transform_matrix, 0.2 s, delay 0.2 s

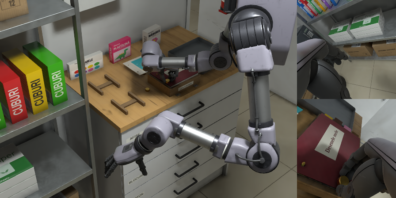R 355 -375 72, 0 0 -100, -74 -67 0, 17, tips 15 29 124, 22 60 126, 5 61 126, -11 40 66, -27 38 59. L 381 347 179, 0 0 -100, -100 0 0, 96, tips 15 12 123, 26 -105 124, 5 -106 125, -16 -106 122, -40 -102 103. Base. Camera 112 1356 1239, 15 -79 -59, -98 -19 0
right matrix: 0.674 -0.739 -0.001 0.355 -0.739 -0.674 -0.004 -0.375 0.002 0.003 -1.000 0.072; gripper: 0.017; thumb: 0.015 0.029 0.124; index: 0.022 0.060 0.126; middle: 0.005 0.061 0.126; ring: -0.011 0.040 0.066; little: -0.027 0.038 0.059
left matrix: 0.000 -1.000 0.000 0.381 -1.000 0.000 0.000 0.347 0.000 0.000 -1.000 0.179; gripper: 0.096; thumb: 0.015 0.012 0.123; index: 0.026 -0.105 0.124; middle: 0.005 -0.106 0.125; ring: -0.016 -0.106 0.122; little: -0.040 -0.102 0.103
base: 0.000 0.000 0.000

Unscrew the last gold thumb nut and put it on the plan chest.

right matrix: 1.000 -0.029 0.004 0.356 -0.029 -1.000 0.005 -0.373 0.004 -0.005 -1.000 0.071; gripper: 0.000; thumb: 0.016 0.044 0.121; index: 0.022 0.055 0.124; middle: 0.005 0.054 0.123; ring: -0.011 0.041 0.061; little: -0.027 0.038 0.056
left matrix: 0.000 -1.000 -0.001 0.381 -1.000 0.000 0.000 0.348 0.000 0.001 -1.000 0.179
